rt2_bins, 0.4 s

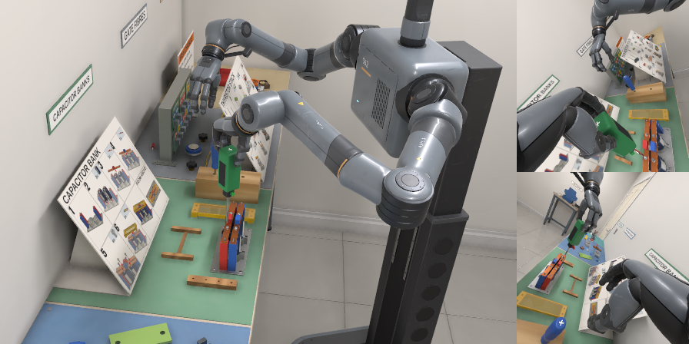R 501 -266 301, 11 18 -98, 56 80 21, 59, tips 17 9 124, 27 84 125, 6 84 125, -13 40 66. L 497 35 314, 6 -12 -99, -33 93 -14, 36, tips 19 -19 124, 26 -72 124, 6 -71 124, -14 -43 56. Base. Camera 799 1281 1056, -25 -82 -52, -97 25 6

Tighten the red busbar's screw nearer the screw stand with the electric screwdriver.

0 128 128 128 128 128 128 98 128 128 128 128 128 128 128 128 128 128 128 128 126 129 124 128 128 128 201 128 128 128 128 128 128 128 128 128 128 128 128 128 128 128
